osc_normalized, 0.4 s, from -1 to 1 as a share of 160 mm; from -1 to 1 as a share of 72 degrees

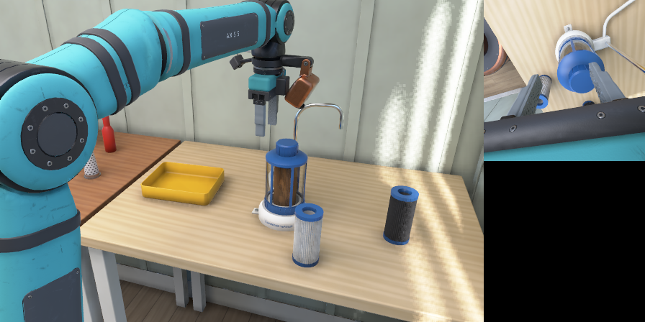R 674 141 252, 0 1 -100, 94 34 0, 68. Camera 25 -399 562, 65 62 -43, 69 -73 -1

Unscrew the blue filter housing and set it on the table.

[0.142, -0.127, -0.026, -0.001, -0.001, -0.157, -0.24]
